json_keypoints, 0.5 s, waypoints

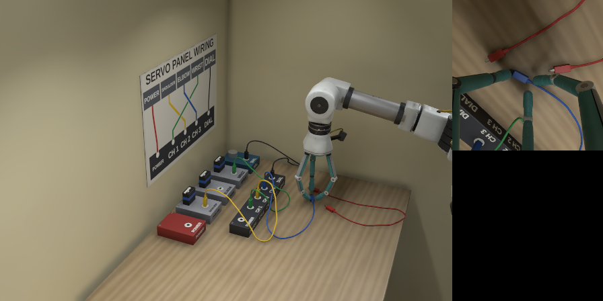R 430 -614 787, 0 -2 -100, -17 98 -2, 31, tips 0 -35 200, 13 8 200, -13 8 200. Base. Camera 394 702 1587, 19 -87 -46, -98 -22 1
{"arm": {"points": [429.5, -611.9, 907.0, 434.2, -639.4, 787.6, 425.3, -589.0, 786.6], "thumb": [0.0, -35.1, 199.9], "index": [13.4, 8.0, 199.9], "middle": [-13.0, 8.3, 200.2]}, "base": [0.0, 0.0, 0.000]}

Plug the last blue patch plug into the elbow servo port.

{"arm": {"points": [428.5, -610.9, 890.9, 433.6, -638.3, 771.4, 423.6, -588.0, 770.4], "thumb": [0.0, -35.3, 199.9], "index": [13.6, 8.0, 199.9], "middle": [-13.1, 8.2, 200.1]}}
